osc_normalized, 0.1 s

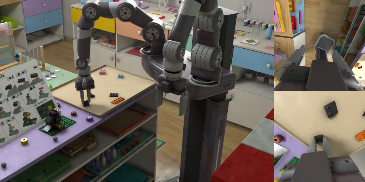R 334 -407 796, -1 1 -100, -97 23 1, 24. L 302 280 1075, 0 0 -100, 30 -95 0, 94. Base. Camera 1082 1265 1777, -48 -75 -45, -85 53 1

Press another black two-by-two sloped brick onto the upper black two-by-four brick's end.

[0.000, 0.000, 0.000, 0.000, 0.000, 0.000, 0.72, 0.000, 0.000, 0.000, 0.000, 0.000, 0.000, -1.00, 0.000, 0.000, 0.000]
